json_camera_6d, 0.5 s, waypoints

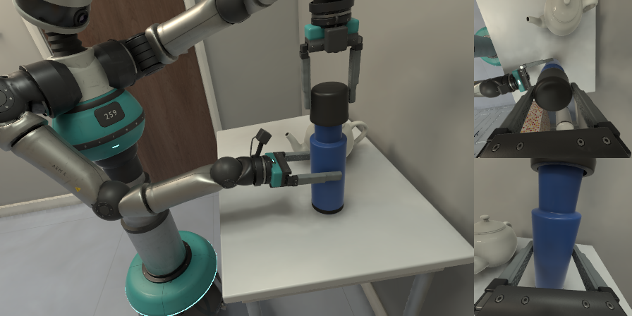R 205 16 630, 99 -7 13, 14 53 -83, 73. L 180 -115 542, 16 82 55, 99 -13 -9, 72. Camera 512, -16 -82 -55
{"right": {"position": [0.205, 0.016, 0.630], "rotation": [0.011, -0.843, -0.538, 0.145, 0.534, -0.833], "gripper": 0.073}, "left": {"position": [0.180, -0.115, 0.542], "rotation": [0.001, -0.553, 0.833, 0.987, -0.135, -0.090], "gripper": 0.072}}

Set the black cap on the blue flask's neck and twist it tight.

{"right": {"position": [0.205, 0.018, 0.632], "rotation": [0.015, -0.843, -0.537, 0.145, 0.533, -0.833], "gripper": 0.063}, "left": {"position": [0.186, -0.085, 0.561], "rotation": [0.001, -0.554, 0.833, 0.987, -0.134, -0.090], "gripper": 0.062}}
